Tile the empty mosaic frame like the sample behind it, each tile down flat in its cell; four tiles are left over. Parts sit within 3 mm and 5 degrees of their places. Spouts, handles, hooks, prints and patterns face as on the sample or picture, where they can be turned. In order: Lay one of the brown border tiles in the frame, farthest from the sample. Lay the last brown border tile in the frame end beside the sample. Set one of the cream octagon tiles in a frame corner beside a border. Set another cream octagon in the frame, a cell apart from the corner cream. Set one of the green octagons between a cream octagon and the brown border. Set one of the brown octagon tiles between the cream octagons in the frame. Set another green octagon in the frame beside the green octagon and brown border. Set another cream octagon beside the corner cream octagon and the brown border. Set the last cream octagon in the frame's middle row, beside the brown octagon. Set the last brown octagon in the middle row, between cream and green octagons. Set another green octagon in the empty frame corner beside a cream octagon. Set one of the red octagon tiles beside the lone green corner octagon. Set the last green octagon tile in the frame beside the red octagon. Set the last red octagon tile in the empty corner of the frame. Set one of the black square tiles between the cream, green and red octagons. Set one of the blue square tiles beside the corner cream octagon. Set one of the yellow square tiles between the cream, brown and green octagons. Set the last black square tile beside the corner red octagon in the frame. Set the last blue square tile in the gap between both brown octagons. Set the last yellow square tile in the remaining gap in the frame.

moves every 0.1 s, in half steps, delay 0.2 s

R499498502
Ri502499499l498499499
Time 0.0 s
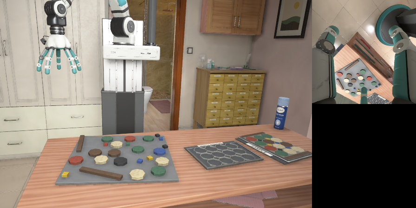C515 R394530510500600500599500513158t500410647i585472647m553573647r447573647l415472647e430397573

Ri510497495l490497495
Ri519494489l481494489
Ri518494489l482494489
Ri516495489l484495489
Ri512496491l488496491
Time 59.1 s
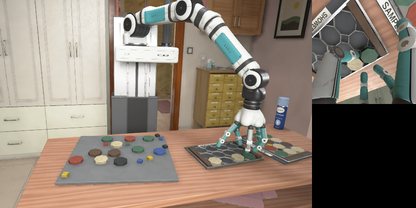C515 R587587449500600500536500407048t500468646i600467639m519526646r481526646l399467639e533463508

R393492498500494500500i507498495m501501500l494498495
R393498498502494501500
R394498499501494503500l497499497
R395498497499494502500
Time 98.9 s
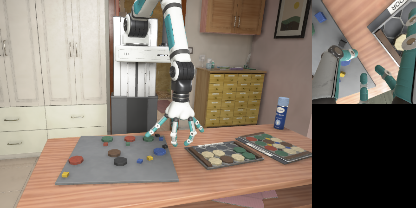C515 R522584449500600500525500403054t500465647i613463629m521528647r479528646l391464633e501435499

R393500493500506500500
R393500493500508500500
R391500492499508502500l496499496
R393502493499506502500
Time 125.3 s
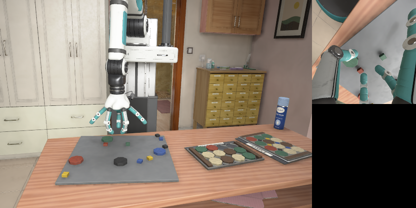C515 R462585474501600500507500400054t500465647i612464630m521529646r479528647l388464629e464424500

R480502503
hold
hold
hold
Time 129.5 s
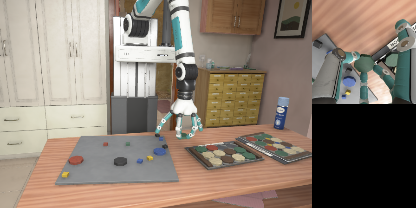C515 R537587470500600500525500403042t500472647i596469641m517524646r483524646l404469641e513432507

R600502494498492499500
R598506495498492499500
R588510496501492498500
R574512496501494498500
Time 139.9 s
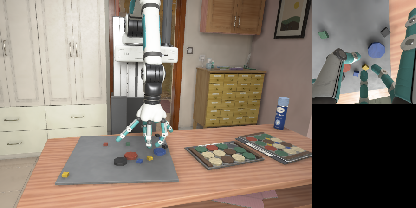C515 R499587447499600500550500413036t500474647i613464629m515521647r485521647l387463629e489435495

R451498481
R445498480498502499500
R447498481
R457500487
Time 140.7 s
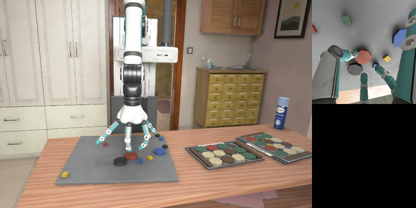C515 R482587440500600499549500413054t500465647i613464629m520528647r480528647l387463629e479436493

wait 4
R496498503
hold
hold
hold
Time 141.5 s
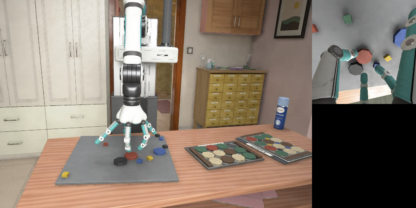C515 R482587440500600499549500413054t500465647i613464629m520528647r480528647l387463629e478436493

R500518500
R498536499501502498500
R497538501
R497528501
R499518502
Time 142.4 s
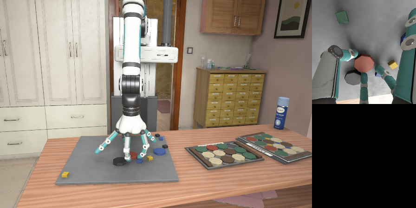C515 R482596440501600500548500412054t500465647i613464629m520528647r480528647l387463629e478444489

Rt500505500m497495499r503495499
Rm497495500r503495500
Rt500505500m497496500r503496500
Rt500505500m497497500r503497500
Rt500503499i499500501m499499499r501498499
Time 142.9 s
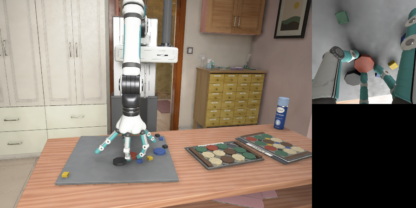C515 R482596440501600500548500412045t500469647i613464629m518525646r482525647l387463629e478444489

R499498502t500504498i496501504m498497498r502497498l503501503
R499488502i494502505l506502505
R501478503t500506498i493502506m496495498r504495498l507503506
R517466507i494502505l506502505
R538462513500502500500i494502505l506502505
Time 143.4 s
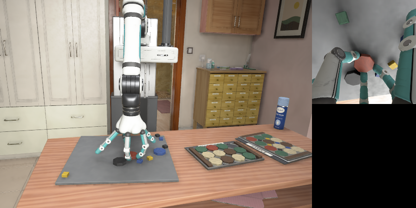C515 R482595440501600500548500412042t500470647i609465632m517523646r483523646l390464632e478443490

R566468521i496501503l506502504
R586478529500504500500i498500501l503501502
R595488530500504500500
R596496532500504500500i502499498l503501502
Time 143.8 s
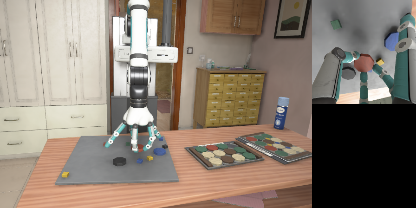C515 R490588443500600500547500412042t500471647i603467638m517523646r483523647l398467638e483437493

R596498532500504500500
R596496532501504498500
R594496531501504498500
R594498531
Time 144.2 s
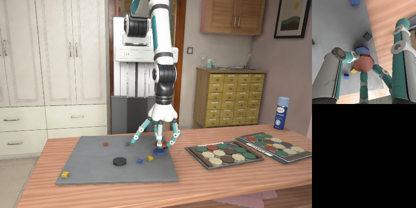C515 R512587449500600500544500410042t500471647i598468641m517523646r483523647l401468640e497435497

R595498530500504500500
R594498531
R596498532501504498500
R596498532
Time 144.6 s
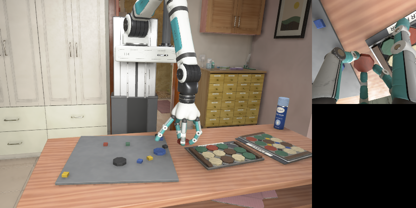C515 R534587456499600500542500409042t500471647i598468641m517523646r483523647l402468641e510436502

R594498531499504497500
R594500531
R594502531500504500500
R592504530500504500500
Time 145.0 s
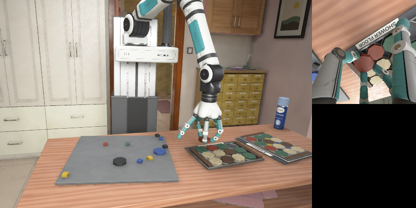C515 R555587463500600500539500408042t500471647i598468641m517523646r483523647l402468641e521439508

R583510528501504498500
R569512523
R550512517501502498500
R532508512498502499500
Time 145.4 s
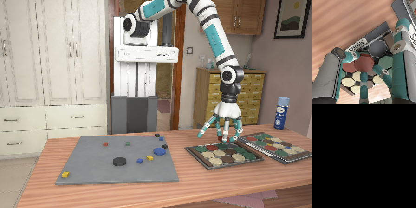C515 R576589469500600500536500407042t500471647i598468641m517523646r483523647l402468641e532445513

R514504507498502499500
hold
hold
hold
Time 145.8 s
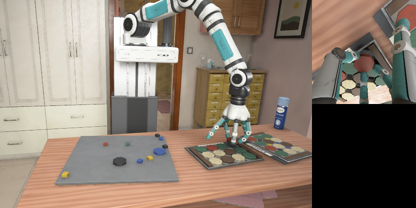C515 R584591472500600500535500406042t500471647i598468641m517523646r483523647l402468641e536449515

hold
hold
R497506501
R497516501500498500500
R497516501
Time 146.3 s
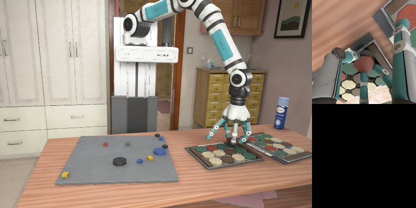C515 R584591472500600500535500406042t500471647i598468641m517523646r483523647l402468641e536449515

R497512501
R497508501m497497499
R499504502t500505498i504499497m497498499r503497499
R499500502t500502500i501500499m499499500r501499500
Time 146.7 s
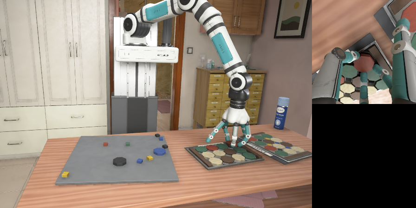C515 R584595472500600500535500406042t500471647i598468641m517523646r483523647l402468641e536453514

Rt500499500i501500500m500500499r500500499
Rm501500500r500500499
Rt500499500i502499499m501501500r499501500
Rt500499500r499501500
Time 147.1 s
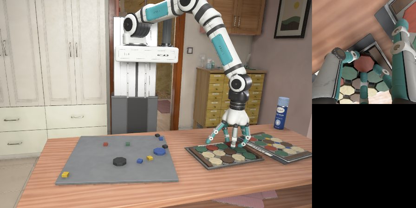C515 R584596472500600500535500406044t500470647i597468642m518524647r483524647l402468641e536453514

Rt500498500i501500499m501502500r498502500l499500499
Ri507498495r499502500l493498495
Ri509497493l489496492
Ri507498494l489496491
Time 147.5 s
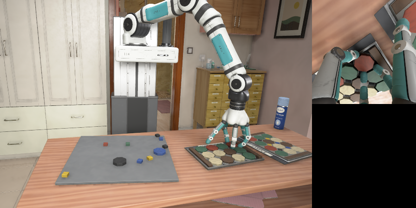C515 R584596472500600500535500406046t500468647i597468642m519525647r482525647l402468641e536453514

R497496501t500499500i509497492m501501500r499501500l492497493
R497486501i509497492l496499496
R497474501r499501500l497499498
R499460502i506498495m500501500
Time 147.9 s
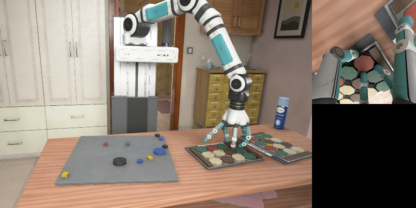C515 R584596472500600500535500406049t500467647i602467638m519526647r481526647l391464632e536453514

R496452503i506498495l499500499
R497452501i506498494
R497462501i504499496l499500499
R499480502i503499497
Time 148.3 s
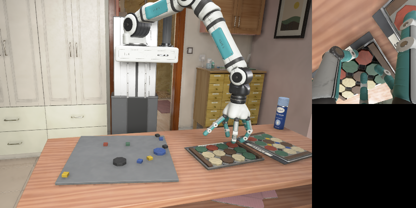C515 R584588472500600500535500406051t500467647i609464633m520527647r480527647l388463630e535447516

R499492502i502499498
hold
Ri503499497
Rt500499500
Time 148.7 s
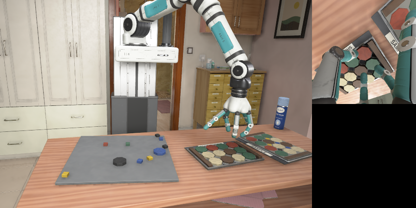C515 R584583472500600500535500406051t500467647i610464632m520527647r480527647l387463629e534443517

Rt500492502m505507502r495507502
Rt500474505m516521505r485521505
Rt500457503m526536503r475534503
Rt500458498m527537497r475535498
Rt500470495m519526495r481527495
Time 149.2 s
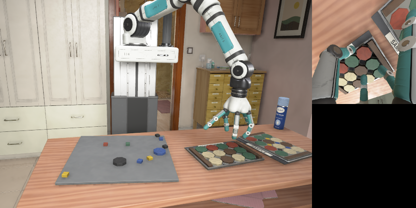C515 R584583472500600500535500406100t500441652i611464631m534547652r466546652l387463629e534443517

Rt500484495
hold
Rt500498499
hold
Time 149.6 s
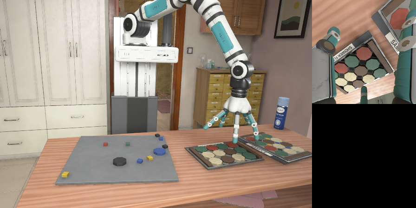C515 R584583472500600500535500406158t500411647i611464631m552572647r448572647l387463629e534443517

R495498502t500506500m499499499r501499499
R482498500500498500500t500510500m497496499r503496499
R468496497500494500500t500512500m495494500r504494500
R446496494501492498500t500510500m495493500r505492500
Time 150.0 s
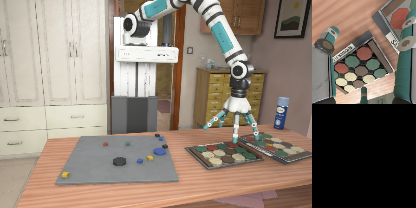C515 R584583472500600500536500407158t500414647i611464631m552571647r448571647l387463629e534443516

R428498491501490498500t500507500m494492500r506492500
R409498488500490500500t500505500m494491500r506491500
R398498487499488502500t500504500m494492500r506492500
R393498489500488500500t500504500m494491500r506491500
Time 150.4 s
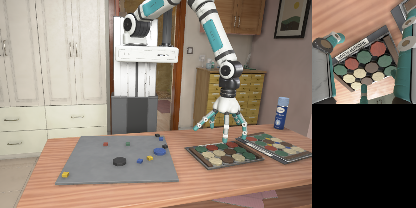C515 R568583469500600500543500410132t500427647i611464631m544561647r456560647l387463629e527438513

R393498489500490500500t500505500m494491500r507491500
R394498487500490500500t500506500m494491500r507491500
R394500487499490502500t500507500m494491500r507491500
R395504485499490502500t500508500m493491500r507490500
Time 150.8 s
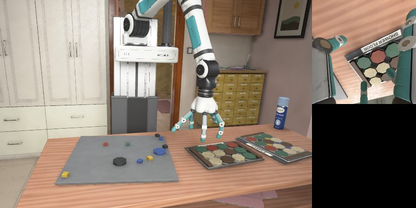C515 R547583467501600500549500413114t500432647i611464631m537551647r463551647l387463629e518433509

R398510487500490500500t500508500m493491500r507490500
R408516490500488500500t500508500m493491500r507490499
R422518493499490502500t500508500m493491496r507491495
R444518495499492502500t500509499m493490491r507491490
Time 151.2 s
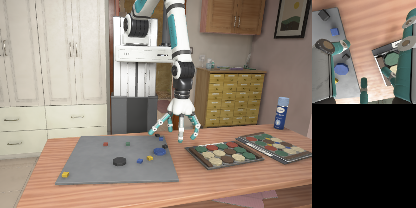C515 R525585463501600500556500417089t500442647i611464631m530541647r471540647l387463629e507431504

R463514497500494500500t500510500m493491488r507491488
R480508499500496500500t500511497m494492490r506491491
Rt500511493m494492494r506492495
Rt500511489m494491497r506491498
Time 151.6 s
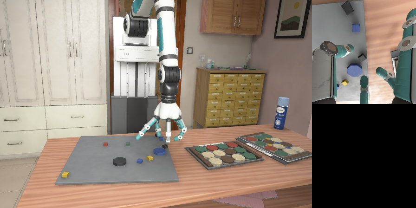C515 R514589462501600500561500421058t500455646i611464631m520527635r481526634l387463629e499433499

Rt500510489m496495499r503495499
Rt500510493m497495500r503496500
Rt500509497m498497500
Rt500507499
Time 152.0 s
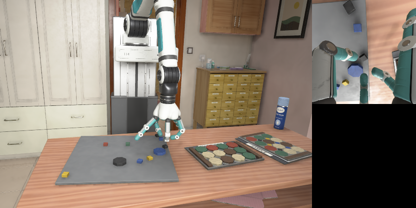C515 R514589462500600500561500421038t500468634i611464631m514520633r486519632l387463629e499433499

Rt500506500
Rt500497501
R499512502t500502500
R499530502500498500500
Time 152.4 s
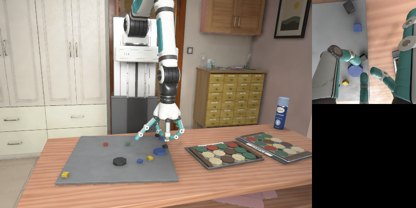C515 R514589462500600500561500421028t500477633i611464631m513517633r487518633l387463629e500433499

R497536501
R497530501
R498522504
R499512502
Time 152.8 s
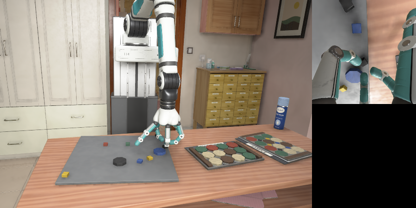C515 R514596462500600501562500422027t500478633i611464631m513517633r487517633l387463629e501439496

hold
hold
Rt500502500m498498500r501498500
Rt500505500m497496500r503496500
Rt500505500m497496500r503496500
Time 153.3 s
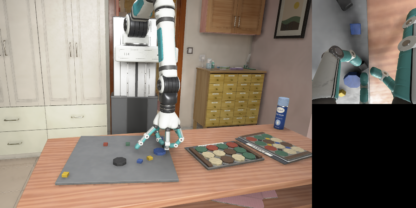C515 R514598462500600500562500422027t500478633i611464631m513517633r487517633l387463629e501440496

Rt500505500m497496500r503496500
Rt500505500m497496500r503496500
Rt500505500m497496500r503496500
Rt500501499m500499499r501499499
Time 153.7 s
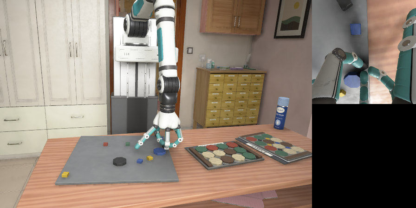C515 R514598462500600500562500422016t500484633i611464630m509513633r491513633l387463629e501440496

Rt500502498i499500500m499498497r501497497l503501503
R497498501i498501502l505502505
R497488501i497501502l506502505
R504476502500498500500i499501501m499498499r501498498l505502504
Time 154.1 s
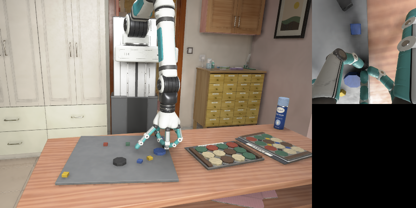C515 R514598462500600500562500422014t500485633i610464632m509513633r491513633l388464630e501440496

R518466500500492500500i499500501l504501503
R538464497500486500500l505501503
R562470490500482500500
R581480488500478500500
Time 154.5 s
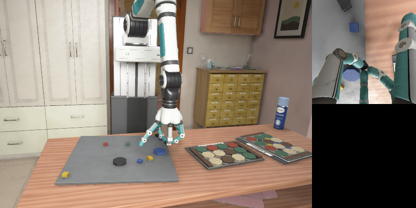C515 R517593461500600500565500424014t500485633i606466636m509512633r491513633l394466635e501437498

R587490489500476500500
R587498489500476500500
R587504489499476497500
R585506488499476497500
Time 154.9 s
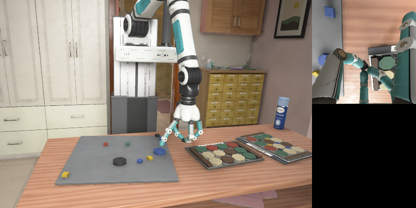C515 R535589459499600500577501436014t500485633i607465635m509512633r491513633l398467637e510437502

R575510490500476500500
R560512493500478500500
R541512495499482497500
R524508497499488497500
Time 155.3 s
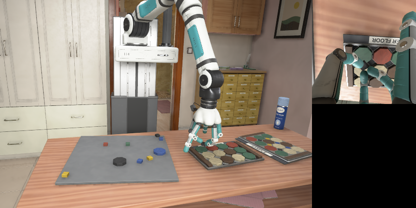C515 R553592456499600500588501452014t500485633i607465635m509512633r491513633l398467637e519444503

R509504500500494500500
hold
hold
R497506501499500497500
